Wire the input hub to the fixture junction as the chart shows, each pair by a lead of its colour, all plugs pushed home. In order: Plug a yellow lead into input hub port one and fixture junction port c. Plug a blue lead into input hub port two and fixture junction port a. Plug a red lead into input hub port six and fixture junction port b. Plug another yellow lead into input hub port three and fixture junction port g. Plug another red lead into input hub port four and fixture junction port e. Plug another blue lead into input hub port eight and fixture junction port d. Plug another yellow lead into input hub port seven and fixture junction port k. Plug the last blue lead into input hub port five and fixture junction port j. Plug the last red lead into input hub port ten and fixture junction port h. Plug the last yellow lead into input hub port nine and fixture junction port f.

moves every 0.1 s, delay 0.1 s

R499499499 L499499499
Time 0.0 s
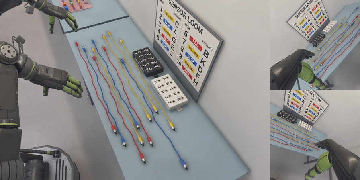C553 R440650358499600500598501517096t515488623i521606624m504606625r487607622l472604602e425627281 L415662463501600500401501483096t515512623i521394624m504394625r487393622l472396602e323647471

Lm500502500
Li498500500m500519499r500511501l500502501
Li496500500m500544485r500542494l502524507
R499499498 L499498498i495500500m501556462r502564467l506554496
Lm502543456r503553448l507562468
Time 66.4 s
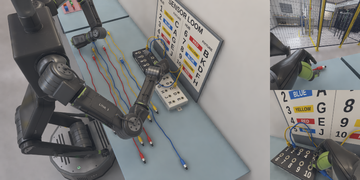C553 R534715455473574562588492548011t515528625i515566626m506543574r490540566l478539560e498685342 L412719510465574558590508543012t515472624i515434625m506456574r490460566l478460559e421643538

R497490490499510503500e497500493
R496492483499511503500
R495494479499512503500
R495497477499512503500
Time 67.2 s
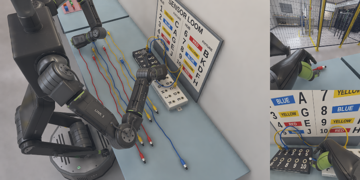C553 R532712441485574566598500521011t515528625i515566626m506543574r490540566l478539560e491687330 L412719510465574558590508543012t515472624i515434625m506456574r490460566l478460559e421643538

R497500491
R498500495
R499499498
hold
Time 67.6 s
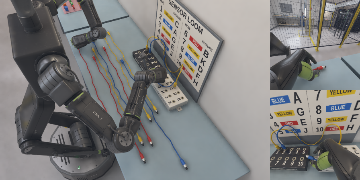C553 R531712438486574566598501519011t515528625i515566626m506543574r490540566l478539560e490686328 L412719510465574558590508543012t515472624i515434625m506456574r490460566l478460559e421643538

hold
R498505504500508500500
R498510508500514499500
R498511509500510499500
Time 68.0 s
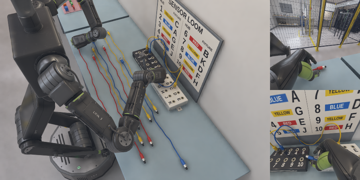C553 R531714439493574567600501509011t515528625i515566626m506543574r490540566l478539560e488691331 L412719510465574558590508543012t515472624i515434625m506456574r490460566l478460559e421643538

R498510507
R499507503
R499504501
hold
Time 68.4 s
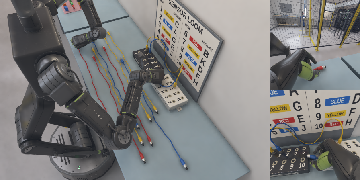C553 R531718441496574567600501506011t515528625i515566626m506543574r490540566l478539560e487694334 L412719510465574558590508543012t515472624i515434625m506456574r490460566l478460559e421643538

hold
Rt500506500i501494500
hold
Rt500506500i501494500
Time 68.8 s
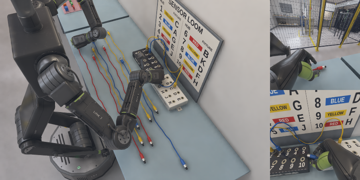C553 R531718441495574567600501506006t515532625i516562626m506543574r490540566l478539560e487694334 L412719510465574558590508543012t515472624i515434625m506456574r490460566l478460559e421643538

Rt500505500i500494500
Rt500501499i500498499
Rt501506498i501493498m500500499r500500499l501500499
Rt501512496i502488495m500500497r500500497l501500497
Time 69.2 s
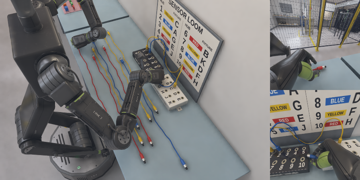C553 R531718441495574567600501506003t515533625i516559626m506543574r490540566l479539560e487694334 L412719510465574558590508543012t515472624i515434625m506456574r490460566l478460559e421643538

Rt501515495i502486495
Rm500500497r500500497
Ri502486495m500500497r500500497l501500498
Rm500500497l501500498
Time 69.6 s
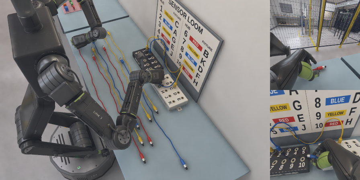C553 R531718441495574567600501506001t515535624i516558625m506544570r490540562l479539556e487694334 L412719510465574558590508543012t515472624i515434625m506456574r490460566l478460559e421643538

Rm500500497r500500497l500500498
Rm500500497r500500497l500500498
R499498500
R499493500m500500497r500501497l500501498
R500487499500500499500
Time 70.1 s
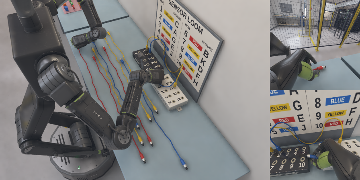C553 R531717442495574567600501506001t515535624i516559625m506544566r491540559l479540553e487694334 L412719510465574558590508543012t515472624i515434625m506456574r490460566l478460559e421643538

R500481499499498498500m500500497l500501498e509490499
R500477499498495496500e512485498
R500476500496492493500m500501498r499501499l500501499
R500478500494489490500
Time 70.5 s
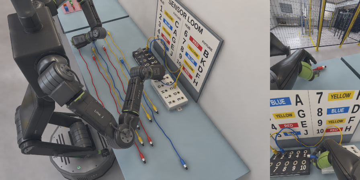C553 R532708441496577564599495513001t515535624i516558625m506544563r490541557l479541552e491688333 L412719510465574558590508543012t515472624i515434625m506456574r490460566l478460559e421643538

R500481500493487489500
R500484500494487489500r500502499
R501486500494487489500
R502487499494487489500
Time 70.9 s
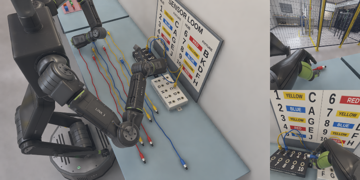C553 R532702441498583556592481533001t515535624i516558625m506545563r490543556l478541551e495682332 L412719510465574558590508543012t515472624i515434625m506456574r490460566l478460559e421643538

R504488498494487489500
R503490499494487489500
R504492499493487489500
R505493499493487489500
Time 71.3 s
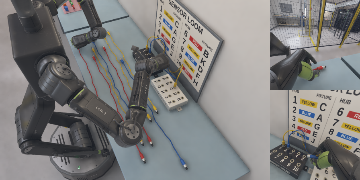C553 R534698441502588547579470553001t515535624i516558625m506545563r490543556l478541551e498676330 L412719510465574558590508543012t515472624i515434625m506456574r490460566l478460559e421643538

R506494498494487489500
R506495498494487489500
R507496498494487489500
R507496498494487489500
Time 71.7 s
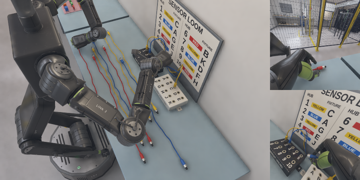C553 R538696440509592539561464570001t515535624i516558625m506545563r490543556l478541551e500670329 L412719510465574558590508543012t515472624i515434625m506456574r490460566l478460559e421643538

R507497497494487489500
R507498497494487489500
R508499497493487489500
R508499497493488489500
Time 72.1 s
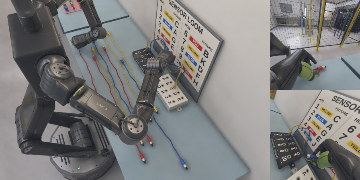C553 R542696438517593533540463584001t515535624i516558625m506545563r490543556l478541551e502665329 L412719510465574558590508543012t515472624i515434625m506456574r490460566l478460559e421643538

R507500498494488489500
R506500498494487489500e504489502
R506500498494487489500
R506501498494487489500
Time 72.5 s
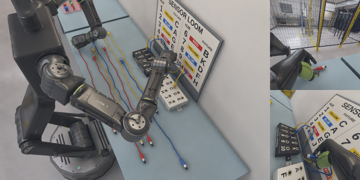C553 R546696437527592528517467593001t515535624i516558625m506545563r490543556l478541551e504661330 L412719510465574558590508543012t515472624i515434625m506456574r490460566l478460559e421642538

R504503498493487489500
R504502498493487488500
R503503498493487489500
R503504498493487489500
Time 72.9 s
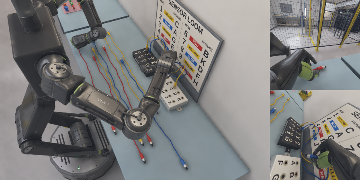C553 R548698437537590525493476597001t515535624i516558625m506545563r490543556l478541551e505660332 L412719510465574558590508543012t515472624i515434625m506456574r490460566l478460559e421642538

R502505499494487489500
R501506499494487489500
R499508499493486488500
R499509499493487489500
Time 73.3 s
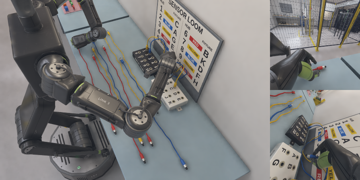C553 R549701436547585525470489595001t515535624i516558625m506545563r490543556l478541551e505660333 L412719510465574558590508543012t515472624i515434625m506456574r490460566l478460559e421642538

R499512499494489491500
R499514500496491493500
R499513500498495496500
R499510499
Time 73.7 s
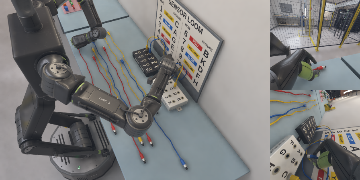C553 R550707436552581526457498590001t515535624i516558625m506545563r490543556l478541551e505662335 L412719510465574558590508543012t515472624i515434625m506456574r490460566l478460559e421642538

R499505499500500499500
hold
hold
R497503499504500502500
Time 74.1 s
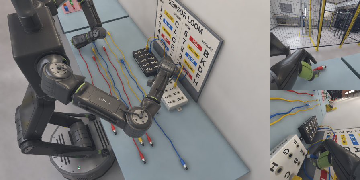C553 R550709436553581526457499590001t515535624i516558625m506545563r490543556l478541551e505663335 L412719510465574558590508543012t515472624i515434625m506456574r490460566l478460559e421642538

R496506498508501504500
R498506498506501503500
R499503499
R499502500501500500500
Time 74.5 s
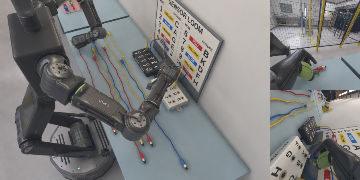C553 R549711436550580532458490590001t515535624i516558625m506545563r490543556l478541551e503666333 L412719510465574558590508543012t515472624i515434625m506456574r490460566l478460559e421642538

R500502500
R501501500
R502501501
R502501501
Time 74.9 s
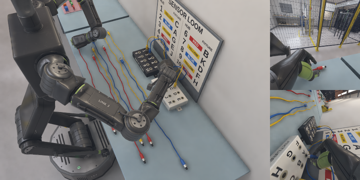C553 R550712436550580532458490590001t515535624i516558625m506545563r490543556l478541551e503666333 L412719510465574558590508543012t515472624i515434625m506456574r490460566l478460559e421642538

R502500501500500499500
R498501499502500495500
R493502497504500490500
R491503495506500489500e492501485
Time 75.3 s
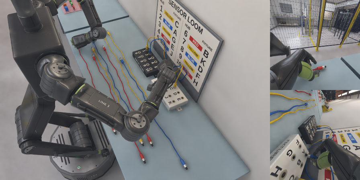C553 R549712436556575535458490590001t514535624i516558625m506545563r490543556l478541551e502667331 L412719510465574558590508543012t515472624i515434625m506456574r490460566l478460559e421642538

R491504494506500489500
R494503496503500493500t503514496
hold
hold
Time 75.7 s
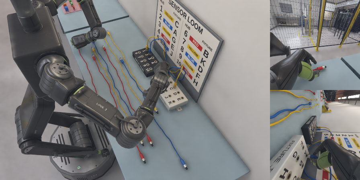C553 R547712435564567539457490589001t515535624i516559625m506545563r490543556l478541551e500667327 L412719510465574558590508543012t515472624i515434625m506456574r490460566l478460559e421643538

R499503500499500500500
R499505500
R499505499
R499505498499500500500
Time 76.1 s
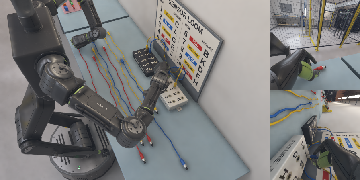C553 R548713435564566539456490589001t514535624i516559625m506545563r490543556l478541551e500668328 L412719510465574558590508543012t515472624i515434625m506456574r490460566l478460559e421643538

hold
R499505499
hold
hold
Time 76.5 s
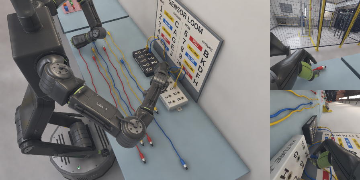C553 R548713435564566538456490589001t514535624i516559625m506545563r490543556l478541551e500668328 L412719510465574558590508543012t515472624i515434625m506456574r490460566l478460559e421643538

Rt505517494i503483493
R499506498t506526489i505474488m500500501r500500501
R500509498t506529487i506471486
R500512497m500501500
R500514496i506470485m500500499r500500499
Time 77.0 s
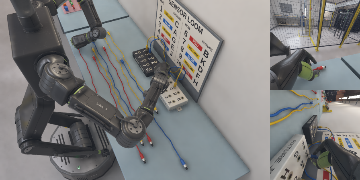C553 R548714435565566539456490589000t513537623i516559625m507545563r490543557l478541551e500668328 L412719510466574558590508543012t515472624i515434625m506456574r490460566l478460559e421643538

R500515495
Rt505528487
R501511496
hold
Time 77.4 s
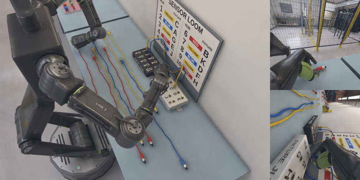C553 R548715435565565539456490589000t513537623i516559625m507545562r490543556l478541551e500669328 L412719510466574558590508543012t515472624i515434625m506456574r490460566l478460559e421643538

hold
R501507497t505523491i505473488
R500503498499500501500t504516494i504480492
R499501499t501506498i501493498
R499499499500500500500t499499500i499501500
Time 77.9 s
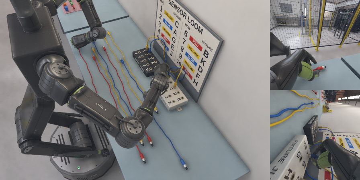C553 R548714435564566539456489589000t514537623i517560626m507545562r490543556l478541551e500669327 L412719510465574558590508543012t515472624i515434625m506456574r490460566l478460559e421643538

R499499499t499497500i499503500
Rt499495500i499504500
R498497499t501492500i500505499m500499505r500500503l500500503
R497496499i499504499m500499504r500499504l500499503
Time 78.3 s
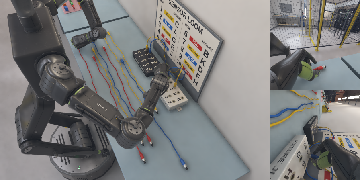C553 R548714435564566539456490589006t512533623i515564626m507545563r490543556l478541551e500668327 L412719510465574558590508543012t515472624i515434625m506456574r490460566l478460559e421642538

R495493498t502496501i500502500m500499508r500498507l501498506
R493491496m500500505r500499504
R488485493i500499500m500500503r499501504l500500503
R485480491499500500500m500500502r500500502l500500502
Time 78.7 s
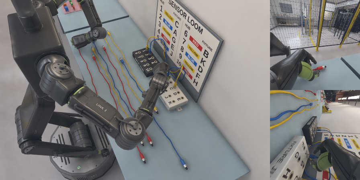C553 R545712434564566539456490589012t514528624i515567626m507544570r490541562l479539557e498667324 L412719510465574558590508543012t515472624i515434625m506456574r490460566l478460559e421642538

R484478491496497501500m500500502r500500502l500500502
R485479491491493503500
R488483493488490505500m499500502r500499501
R489487494486489505500m499500502r500499501
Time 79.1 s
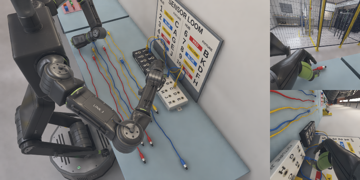C553 R539703429560571537450497587012t514528624i515566625m507543572r490541565l479539559e499660322 L412719510465574558590508543012t515472624i515434625m506456574r490460566l478460559e421642538

R489489493486489505500
R489489491486489505500r500500501
R486490489486489506500r500500501
R483491487485489505500
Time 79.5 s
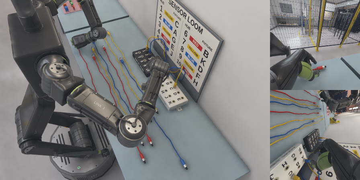C553 R534699426548582530436509576012t514528624i515566625m506543574r490540566l479539559e502656325 L412719510465574558590508543012t515472624i515434625m506456574r490460566l478460559e421643538

R480491484485489505500
R477492480485488506500
R474494477485489505500e502488500
R471494475485489505500
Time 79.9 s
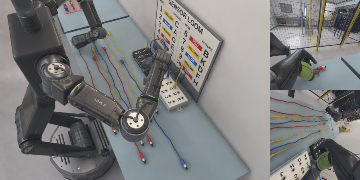C553 R525696418537591519422519560012t514528624i515566625m506543574r490540566l479539559e503651326 L412719510465574558590508543012t515472624i515434625m506456574r490460566l478460559e421643538

R468494472485489505500
R467495470485489506500
R466496469485489506500
R464497468486489505500
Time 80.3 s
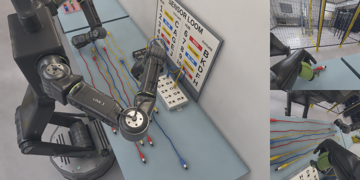C553 R510694404528596503412524541012t514528624i515566625m506543574r490540566l479539559e502648324 L412719510465574558590508543012t515472624i515434625m506456574r490460566l478460559e421643538

R464498468486489505500
R464498468485489506500e498496497
R466499470485489506500e499496498
R468501471485489505500e500497499
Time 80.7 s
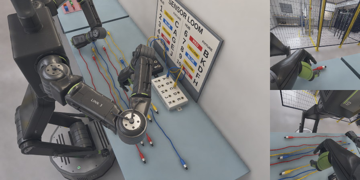C553 R495693390522597487405524519012t514528624i515566625m506543574r490540566l479539559e501647322 L412719510465574558590508543012t515472624i515434625m506456574r490460566l478460559e421642538

R471504474485489505500
R474506476485490505500
R477508480485489505500
R481511483485489505500
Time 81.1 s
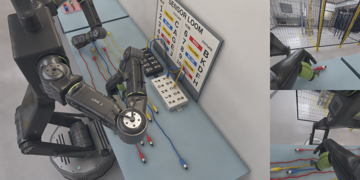C553 R483695378518593469402519498012t514528624i515566625m506543574r490540566l479539559e502648324 L412719510465574558590508543012t515472624i515434625m506456574r490460566l478460559e421643538

R485513487485489506500e511503519
R489515490486489506500e512497524
R492518492486489505500e513497526
R494521494486489505500e513501532
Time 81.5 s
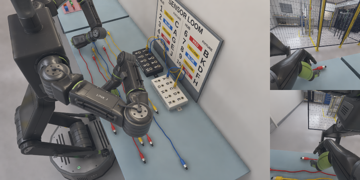C553 R477701372518586452403508478012t514528624i515566625m506543574r490540566l479539559e507648334 L412718510465574558590508543012t515472624i515434625m506456574r490460566l478460559e421642538

R497524495486489505500e512505535
R498525496487490504500e511505534
R499525496491492503500e507506529
R500523496495495502500e504505520
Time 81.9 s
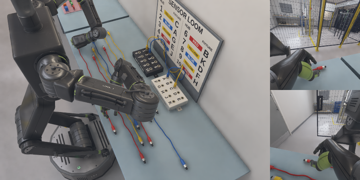C553 R477712369521576438408495462012t514528624i515566625m506543574r490540566l479539559e512651348 L412719510465574558590508543012t515472624i515434625m506456574r490460566l478460559e421643538

R500518497498498501500e502503513
R500513498e500506505
R499506498500500500500
hold
